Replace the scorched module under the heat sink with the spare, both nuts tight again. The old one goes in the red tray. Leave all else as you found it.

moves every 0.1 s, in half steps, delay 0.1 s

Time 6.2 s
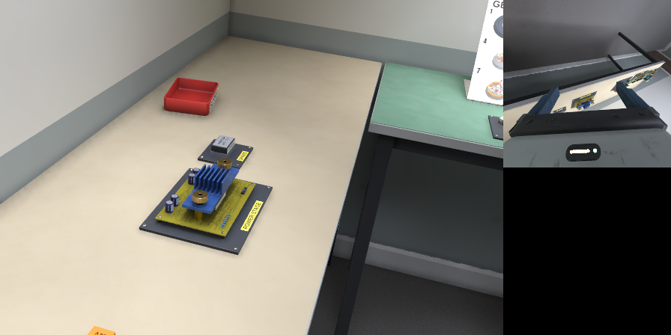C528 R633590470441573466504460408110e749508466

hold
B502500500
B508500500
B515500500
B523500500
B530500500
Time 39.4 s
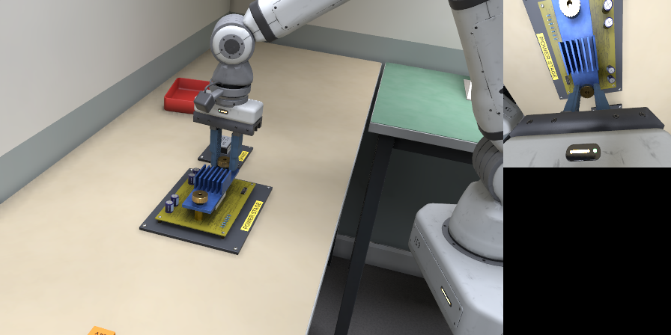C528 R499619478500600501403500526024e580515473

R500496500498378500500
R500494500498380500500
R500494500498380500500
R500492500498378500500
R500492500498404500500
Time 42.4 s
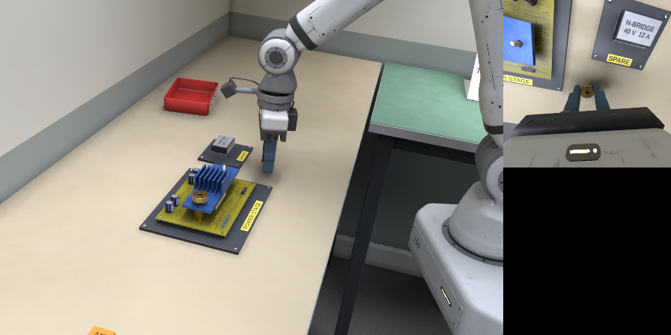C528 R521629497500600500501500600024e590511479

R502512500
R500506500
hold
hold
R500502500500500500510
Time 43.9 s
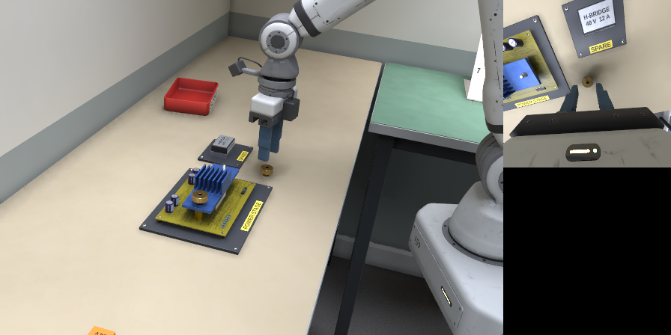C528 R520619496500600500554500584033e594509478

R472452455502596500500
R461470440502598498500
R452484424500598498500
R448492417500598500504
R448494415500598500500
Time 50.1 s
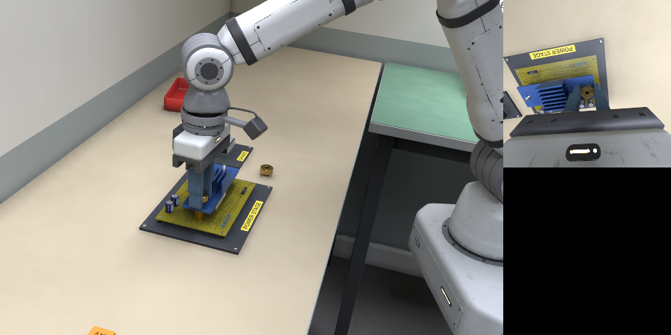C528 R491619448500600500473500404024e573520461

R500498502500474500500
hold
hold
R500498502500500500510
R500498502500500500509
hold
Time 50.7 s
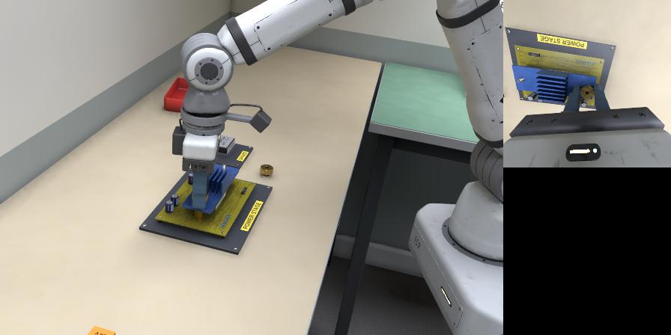C528 R491619448500600500495500400026e573520461

hold
R500500500500508500500
R500500500500550500500
R500500500500596500500
R502500500502618500500
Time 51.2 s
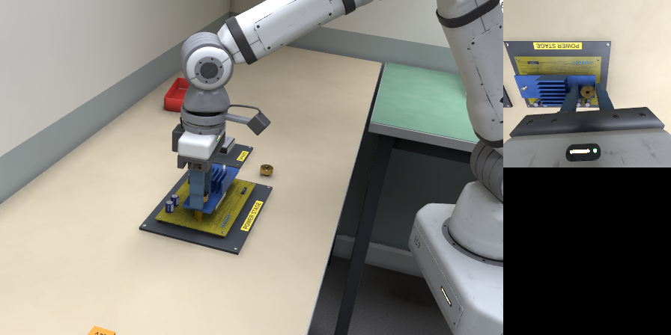C528 R490619448500600500470500405033e573520461

R502500500502620500500
R500500500502622500500
R500500500500622500500
R500500500500622500500
R500498500502622500500
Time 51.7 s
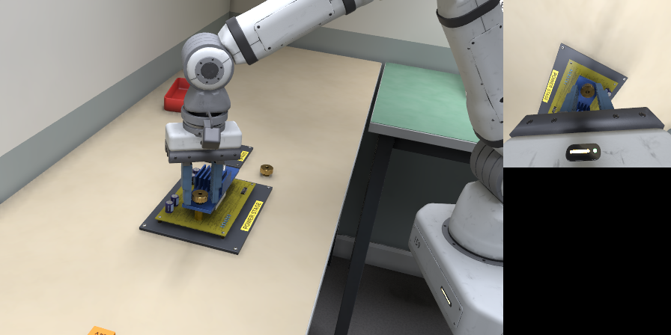C528 R491619448500600500401500485033e573519461

R500498500502620500500
R500500500502620500500
R500500500500622500500
R500500500500622500500
R500500500500622498500
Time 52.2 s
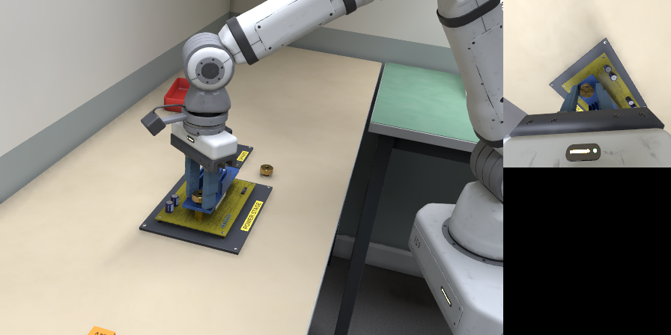C528 R490619448500600500444500583033e573519461

R500500500502622498500
R500500500502622500500
R502498500502620500500
R502498500500620500500
R500500500500622500500
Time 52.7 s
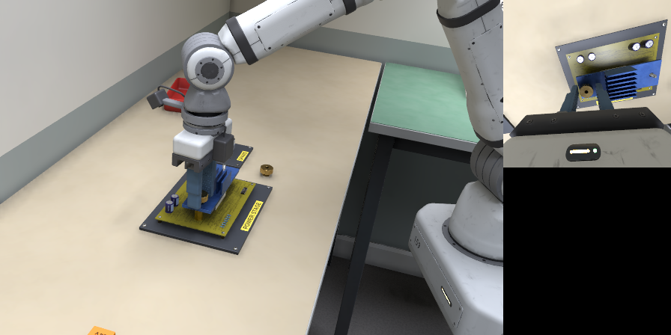C528 R491619448500600500550500586033e573519461

R500500500502622500500
R500500500502622500500
R500500500500622500500
R500500500500614500467
R500498500502572500500
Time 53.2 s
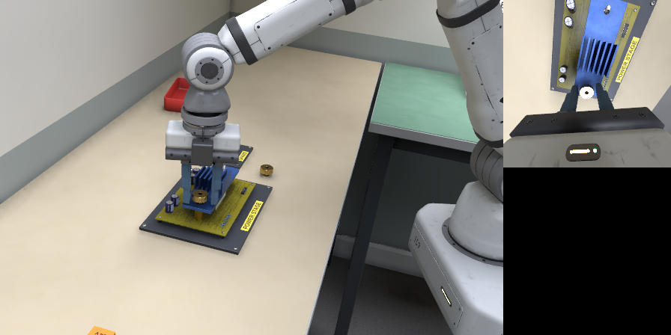C528 R491619448500600500600500492033e573519461

hold
hold
hold
hold
R502500500498492500500
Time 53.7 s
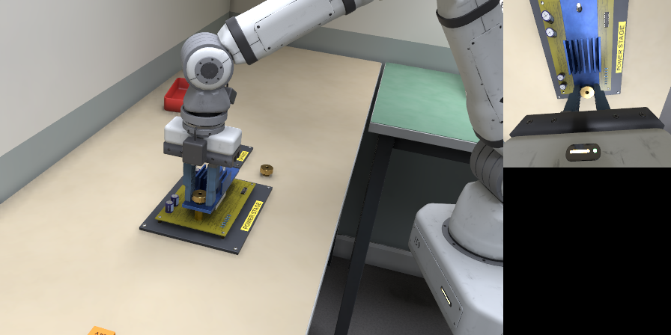C528 R490619448500600500596500471024e573520461

R502500500498450500500
R502500500498406500500
R502500500498382500500
R502500500498378500500
R502500500498378500500
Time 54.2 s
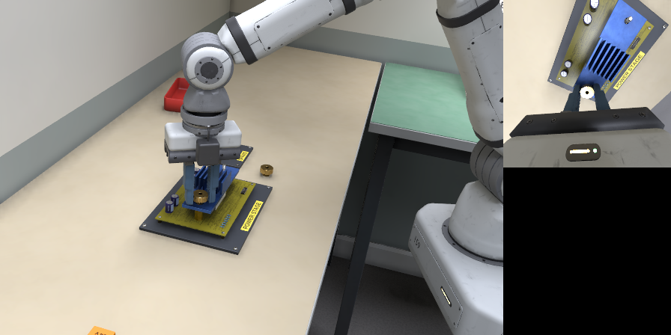C528 R490619448500600500592500538024e573519461

R502500500498376500500
R502500500498376500500
R502500500498376500500
R502500502498378500500
R504500502498378500500
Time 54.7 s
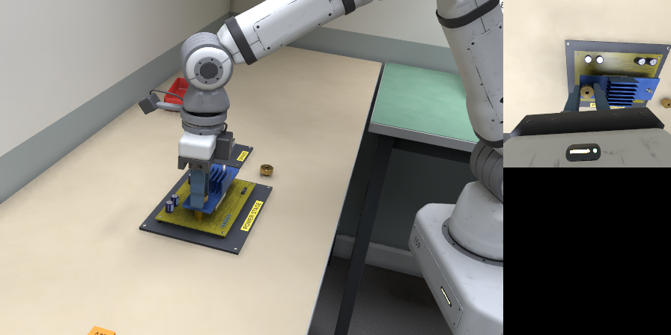C528 R490619448500600500505500600024e573520461

R504500502498376500500
R504500502498376500500
R502500502498378498500
R502500502498378498500
R502500502498376498500
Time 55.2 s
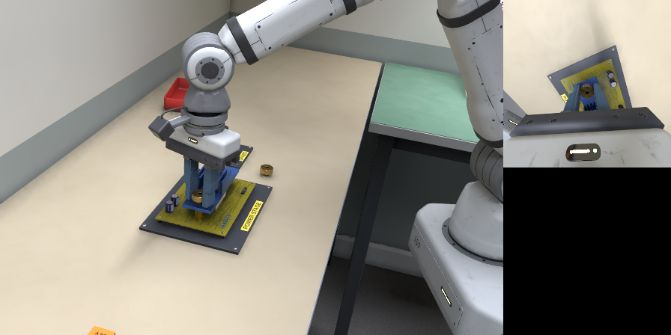C528 R490619448500600500412500548024e573519461

R502500502500376500500
R502500504500378500500
R502500504500378500500
R502500502498376500500
R500500502498376500500
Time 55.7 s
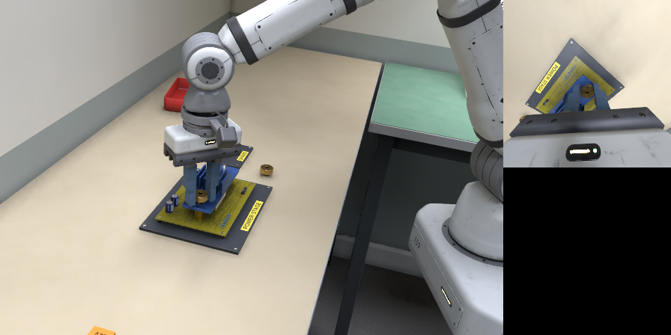C528 R490619448500600500419500442024e573519461

R500500502498376500500
R500500502498386500500
R500500502498428500500
R500500502500472500500
hold
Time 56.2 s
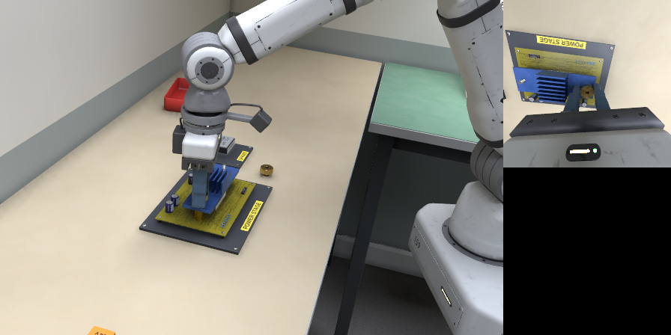C528 R491619448500600500494500400024e573519461

hold
R500500502500500500510
R500500502500500500508
hold
hold
R500500500500510500500
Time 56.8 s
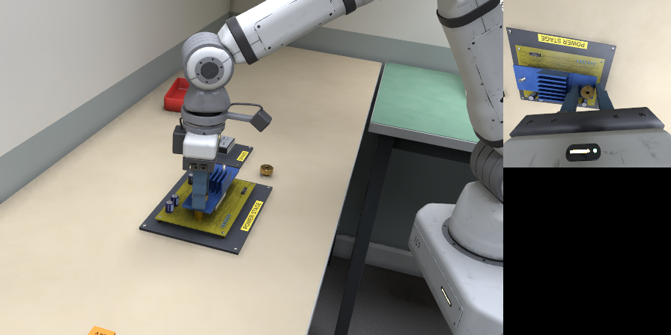C528 R491619448500600500495500400032e573519461

R500500500500550500500
R500500500500594500500
R500498500500616500500
R500498500502622500500
R500500500502622500500
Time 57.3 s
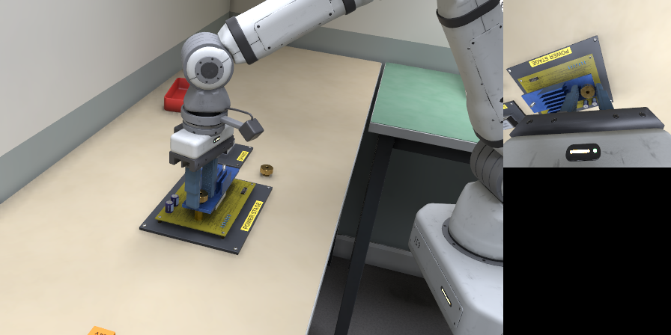C528 R491619448500600500441500419032e573519461

R500500500502622500500
R502500500500622500500
R502498500500622500500
R500500500502622500500
R500500500502620498500
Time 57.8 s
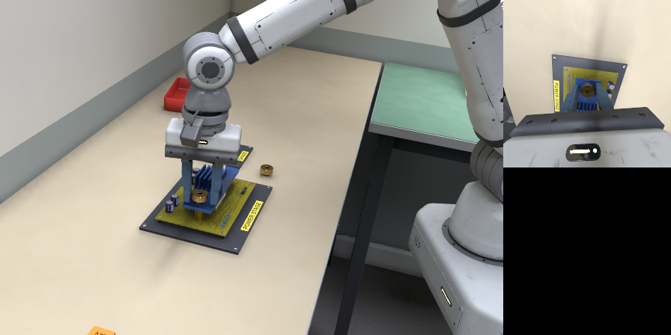C528 R491619448500600500402500519032e573519461

R500500500500620500500
R500498500500622500500
R500498500502622500500
R500500500502622498500
R500500500500622500500
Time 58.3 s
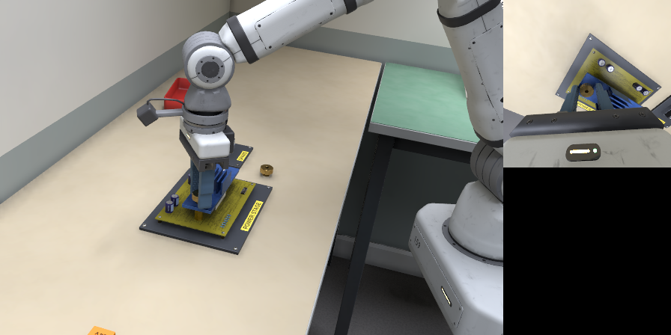C528 R491619448500600500475500597032e573519461

R500500500500622500500
R500500500502620500500
R500500500502620500500
R500500500500622500500
R502498500500622500500
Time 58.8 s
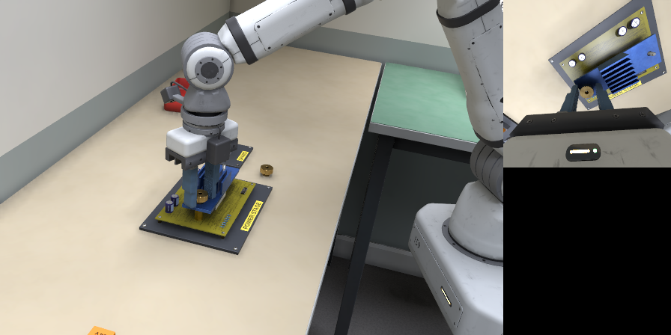C528 R490619448500600500576500565032e573519461

R500500500502622500500
R500500500502614500467
R500500500500572500500
hold
R502498500500504500500
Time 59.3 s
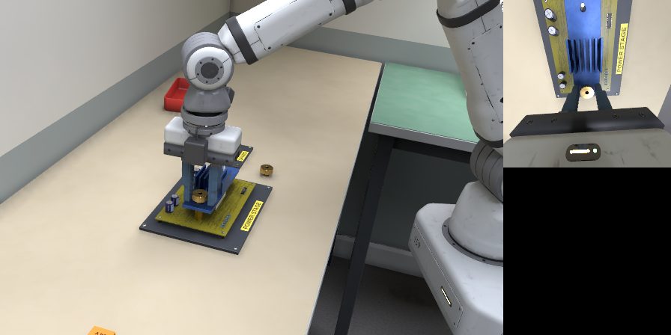C528 R490619448500600500596500473025e573519461

R502498500500492500500
R502498500500450500500
R502498500500404500500
R502498500498382500500
R502498500498376500500
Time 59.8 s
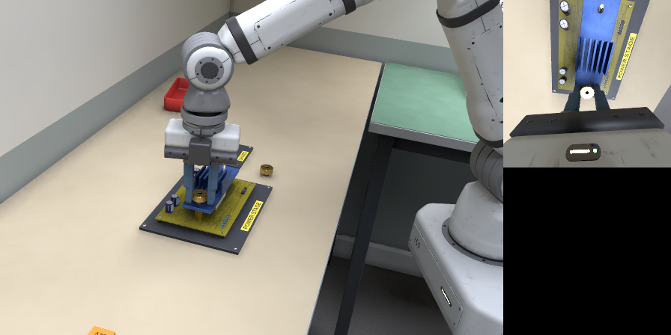C528 R490619448500600500600500506024e573519461

R502498500498376500500
R502498500498376500500
R502498500498376500500
R504498500498376500500
R504498500498378500500
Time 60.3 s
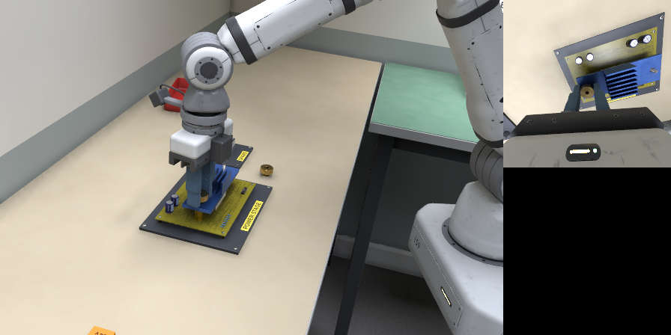C528 R490619448500600500538500592024e573519461

R504498502498378500500
R504498502498376500500
R504498502498376498500
R504498502498376498500
R502498502498376498500
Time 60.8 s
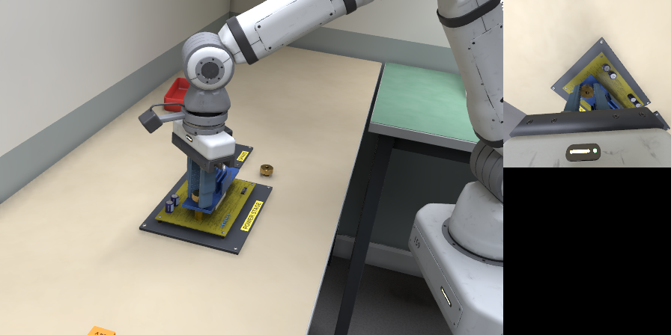C528 R490619448499600500433499574024e573519461

R502498504498376498500
R502498504500376500500
R502498504500376500500
R502498504500376500500
R502498504498378500500
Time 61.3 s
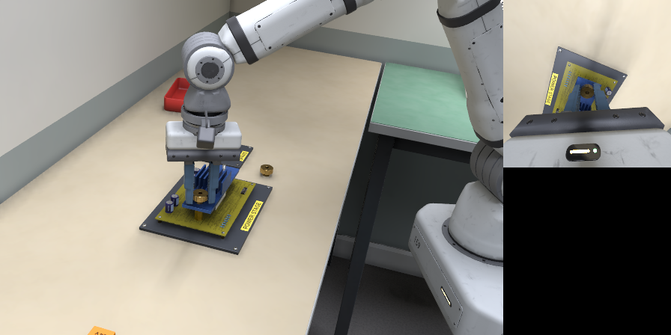C528 R490619448500600500404500471024e573519461

R500498502498378500500
R500498502498376500500
R500498502500384500500
R500498502500426500500
hold
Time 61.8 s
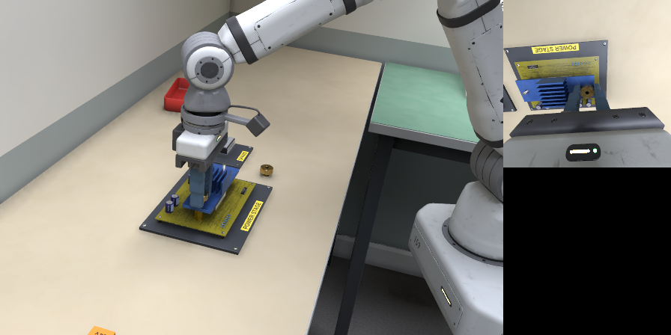C528 R491619448500600500482500402024e573519461

hold
hold
R500500502498500500510
R500500502498500500509
R500498500500500500500
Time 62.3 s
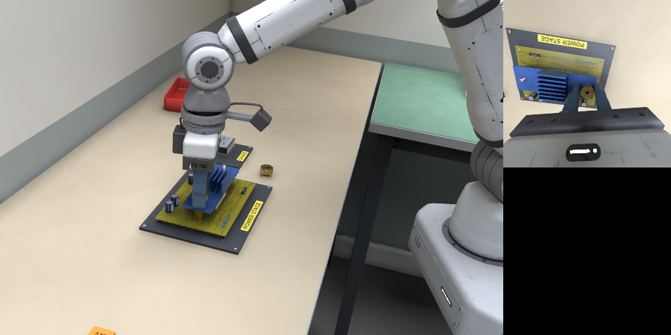C528 R491619448500600500495500400032e573519461

hold
R500500500500528500500
R500500502500574500500
R500500500502608500500
R500500500502620500500
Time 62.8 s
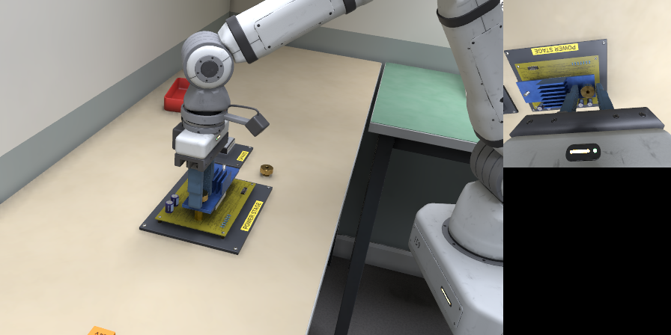C528 R490619448500600500460500408033e573519461

R500500500502622500500
R502500500500622500500
R502500498500622500500
R500498500502622500500
R500498500502620498500
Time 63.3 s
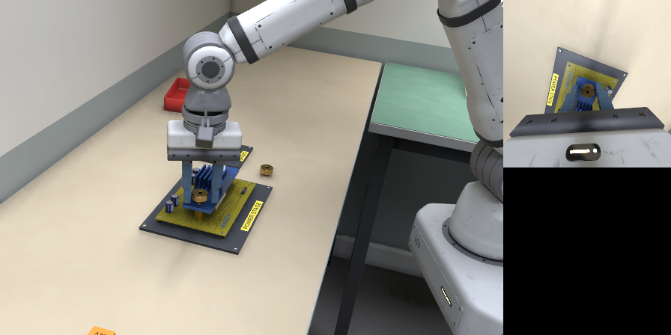C528 R491619448500600500400500497033e573519461

R500500500500620500500
R500500500500622500500
R500500500502622500500
R500500500502622500500
R500500500500622500500
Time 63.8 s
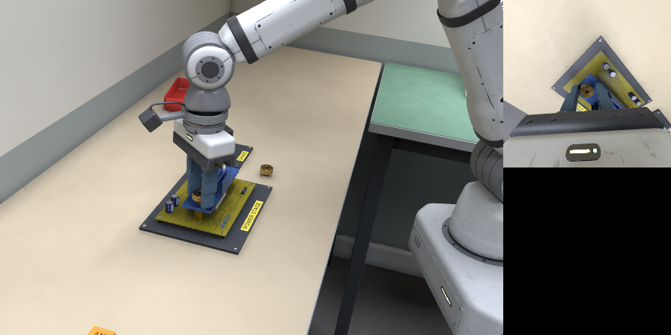C528 R491619448500600500454500589033e573519461

R500498500500622500500
R500498500500622498500
R500500500502620498500
R500500502502620500500
R502500500502622500500
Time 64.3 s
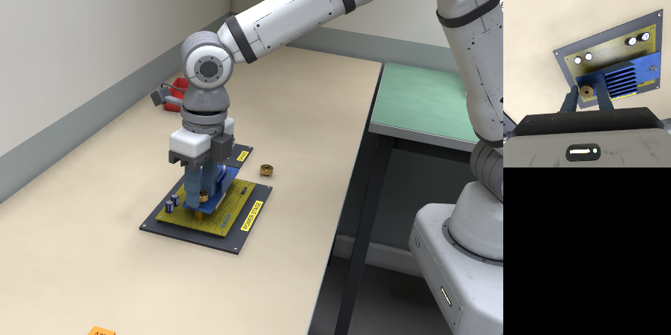C528 R490619448500600500560500580033e573520461

R502500500500622500500
R500500500500622500500
R500500500502622500500
R500498500502594500467
R500500500500546500500
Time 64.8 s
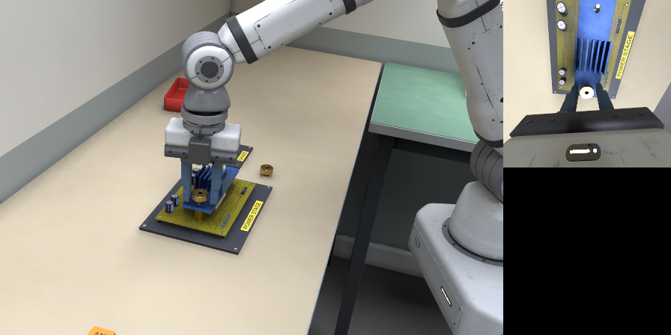C528 R491619448500600500598500482033e573519461

hold
hold
hold
R502500500500500500500
R502500500500474500500
R502500500500426500500
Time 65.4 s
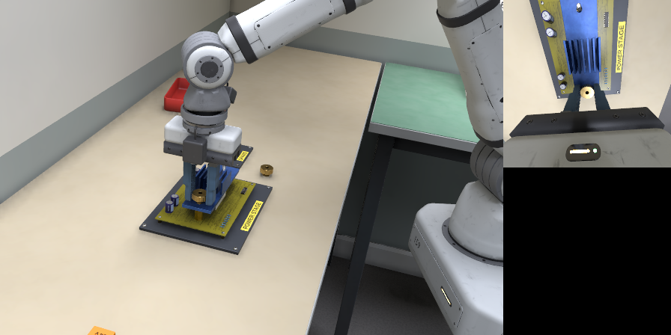C528 R490619448500600500596500471024e573519461

R502500500500390500500
R502500500498378500500
R502500500498376500500
R502500500498376500500
R502500500498378500500
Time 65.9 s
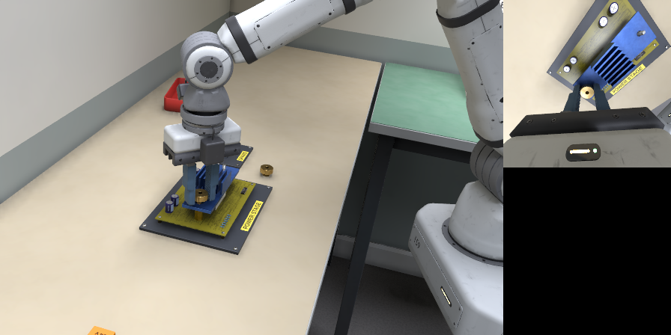C528 R490619448500600500581500558024e573519461

R502500500498378500500
R504500500498376500500
R504498502498376500500
R504498502498378500500
R504500502498378498500
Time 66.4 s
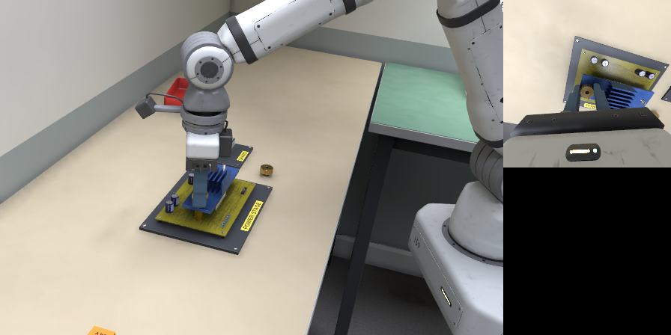C528 R490619448500600500483499599024e573519461

R504500502498376498500
R504500502498376498500
R502500502498376498500
R502500504498376498500
R502500504498378500500
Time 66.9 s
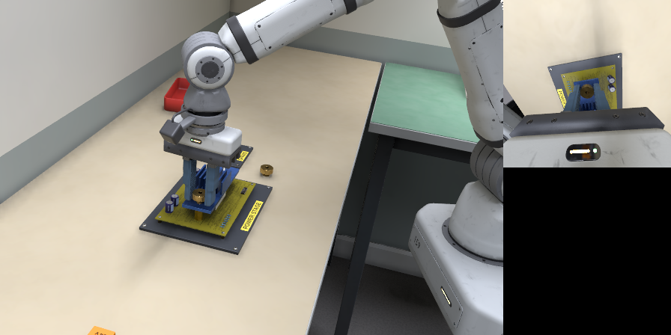C528 R490619448500600500404500527024e573519461

R502500504500378500500
R502500504500376500500
R500500504500376500500
R500500502500378500500
R500500502498378500500
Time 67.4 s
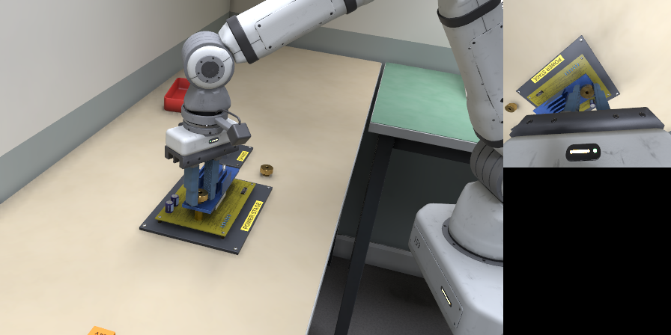C528 R491619448500600500434500425024e573519461

R500500502498404500500
R500500502500452500500
R500500502500486500500
hold
hold
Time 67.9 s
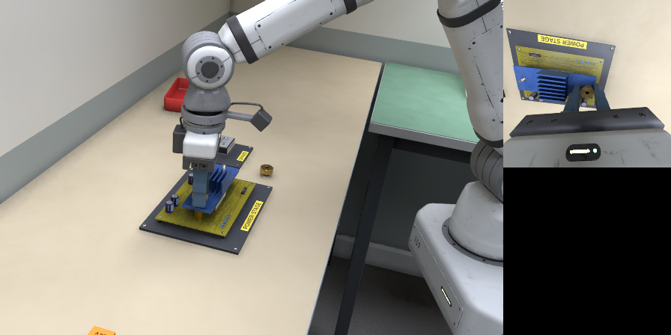C528 R491619448500600500494500400024e573519461

R500500502500500500510
R500500502500500500508
hold
hold
R500498500500528500500
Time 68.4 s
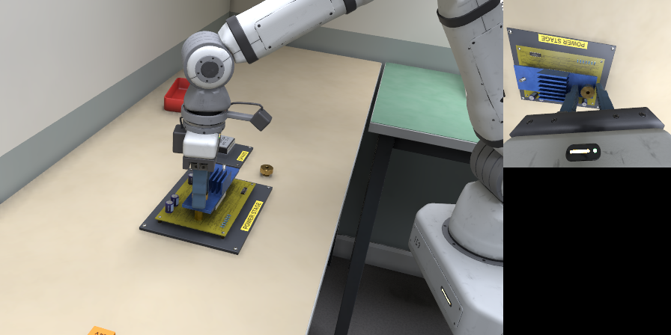C528 R491619448500600500495500400032e573519461

R500498500500576500500
R500500500500608500500
R500500500502618500500
R500500500502622500500
R500500498502622500500
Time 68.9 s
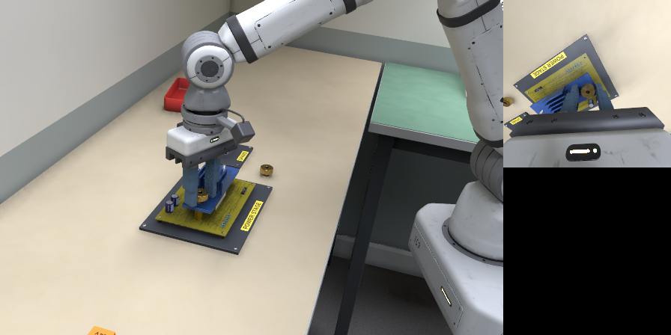C528 R491619448500600500424500435032e573519461

R500498500500622500500
R500498500500622500500
R502500500502622500500
R500500500502620500500
R500500500500620500500
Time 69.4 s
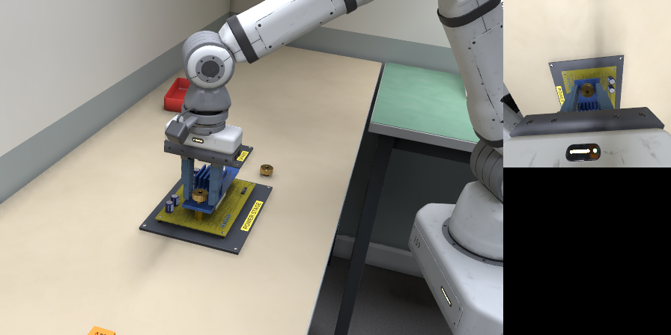C528 R491619448500600500409500540032e573519461

R500500500500622500500
R500500500502622498500
R500500500502622498500
R500500500500622500500
R502498500500622500500
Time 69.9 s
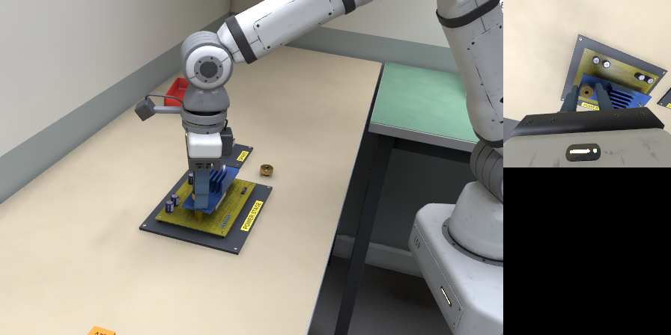C528 R490619448500600500497500600032e573520461

R502498500502622500500
R500500500502620500500
R500500500502620500500
R500500500500622500500
R500500500500622500500
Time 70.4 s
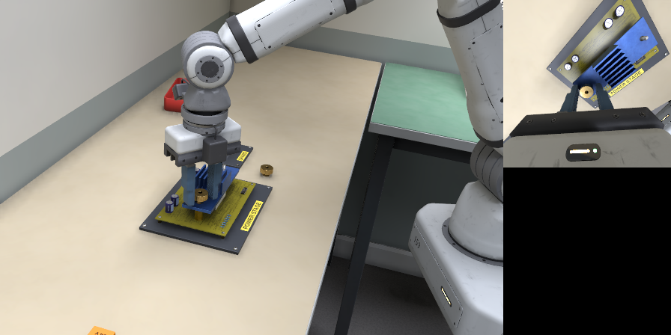C528 R491619448500600500589500546032e573519461

R500500500502622500500
R500498500502594500467
R500500500500546500500
hold
hold
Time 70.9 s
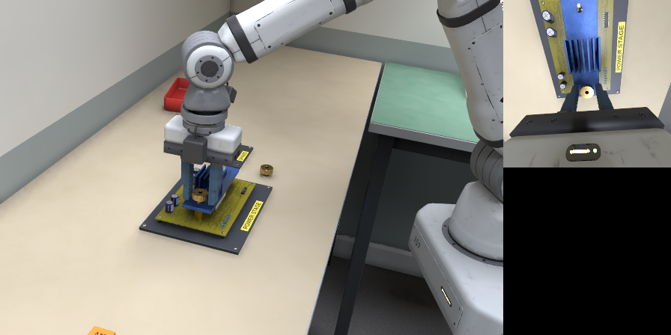C528 R491619448500600500596500471027e573519461

R502500500500500500500
hold
R502498500500474500500
R502498500500426500500
R502498500500390500500
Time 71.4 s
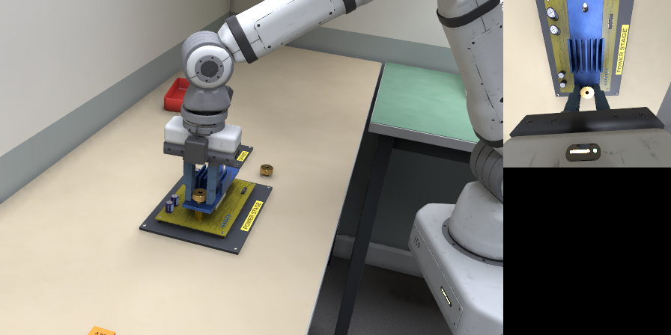C528 R490619448500600500599500485024e573519461

R502498500498378500500
R502498500498376500500
R502498500498376500500
R502498500498376500500
R502498500498378500500
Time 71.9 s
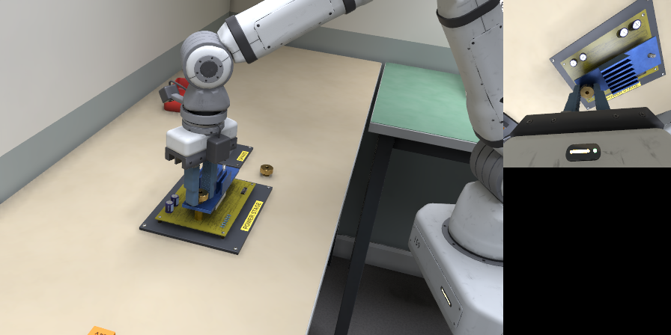C528 R490619448500600500558500582024e573519461

R504498500498378500500
R504498502498376500500
R504498502498376500500
R504498502498376498500
R504498502498376498500
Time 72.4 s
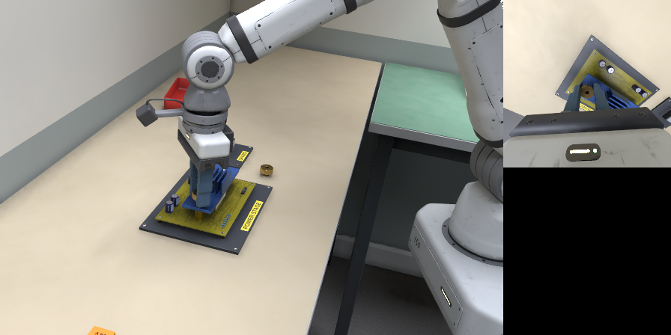C528 R490619448499600500451500587024e573519461

R502498502498378500500
R502498502498378500500
R502498502500376500500
R502496504500376500500
R502496504500376500500
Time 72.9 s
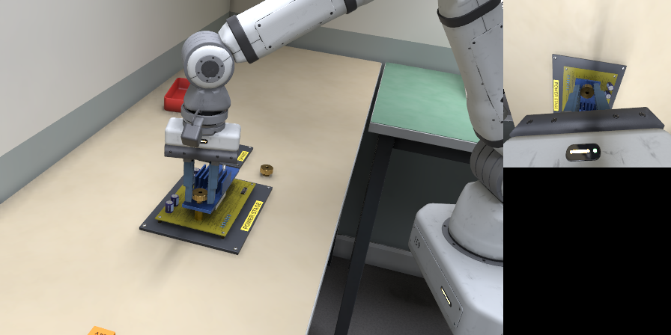C528 R490619448500600500400500494024e573519461

R502494504500376500500
R500494502500378500500
R500492502498378500500
R500492502498376500500
R500492502498404500500
